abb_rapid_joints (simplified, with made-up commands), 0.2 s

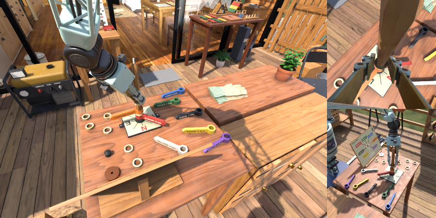R joints -11 49 98 -56 37 -62, 918 9 156, 26 -45 -85, -86 -50 0, 38. Torso joints 148. Base. Camera 350 144 617, 66 -32 -68, -41 -91 3
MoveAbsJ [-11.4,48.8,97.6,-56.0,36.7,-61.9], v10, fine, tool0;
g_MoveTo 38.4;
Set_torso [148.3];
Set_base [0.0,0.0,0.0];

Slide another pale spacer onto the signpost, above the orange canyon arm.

MoveAbsJ [-11.3,50.0,97.9,-58.0,35.3,-59.6], v150, fine, tool0;
g_MoveTo 29.3;
Set_base [0.1,0.1,0.0];
